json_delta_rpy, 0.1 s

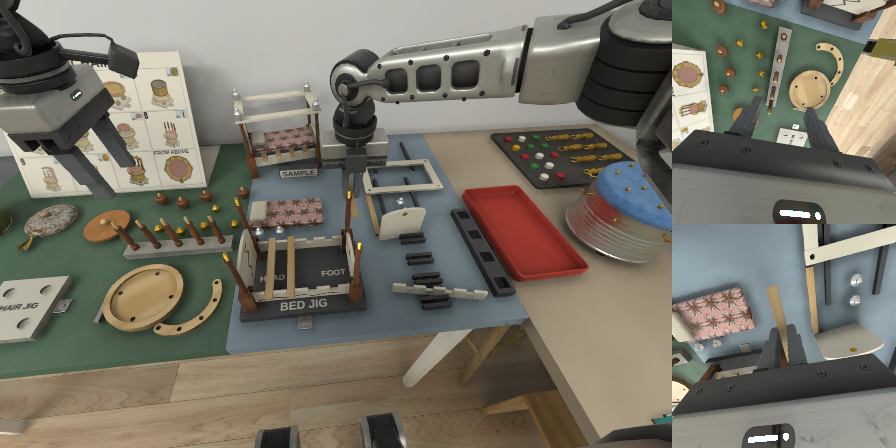R 513 -83 85, 0 0 -100, -1 -100 0, 11. L 450 266 207, 0 0 -100, -100 1 0, 59. Base. Head -6 49. Camera 118 -9 443, 66 -7 -75, -11 -99 0

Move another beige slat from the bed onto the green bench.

{"right": {"position": {"x": 0.1, "y": -7.0, "z": -15.3}, "grip": 0.00}}
